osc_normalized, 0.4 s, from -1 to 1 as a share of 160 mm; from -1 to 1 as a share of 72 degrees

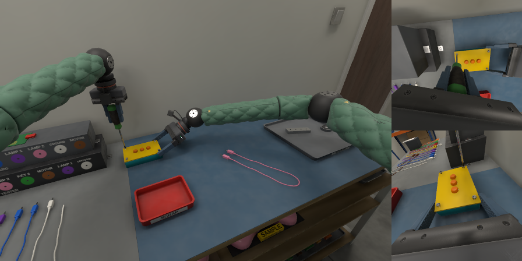R 912 24 32, 14 87 -47, 99 -15 0, 100. L 966 150 182, 0 0 -100, -47 -88 0, 29. Base. Camera 267 210 487, 74 -44 -51, -53 -85 -4

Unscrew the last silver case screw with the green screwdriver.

[0.000, 0.000, 0.000, 0.000, 0.000, 0.000, -0.59, 0.000, -0.028, 0.000, 0.004, -0.003, 0.659, 0.81, 0.000, 0.000, 0.000]
